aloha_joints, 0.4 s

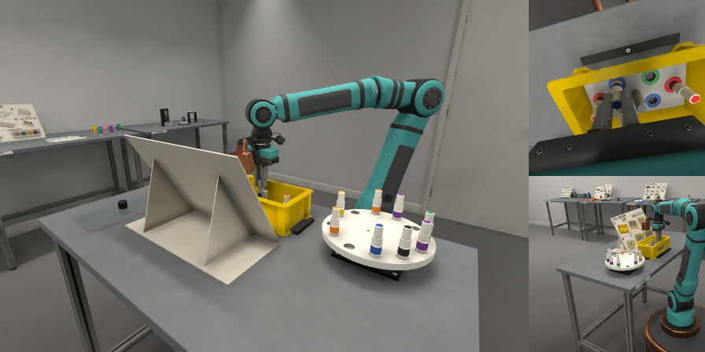R joints 49 -22 121 0 81 -41, 305 -278 92, 0 0 -100, 14 99 0, 15. Camera 1023 133 386, -83 -46 -31, -49 87 0
[0.849, -0.381, 2.113, -0.001, 1.411, -0.713, 0.14]

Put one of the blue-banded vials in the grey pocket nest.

[0.849, -0.379, 2.141, -0.001, 1.379, -0.713, 0.00]
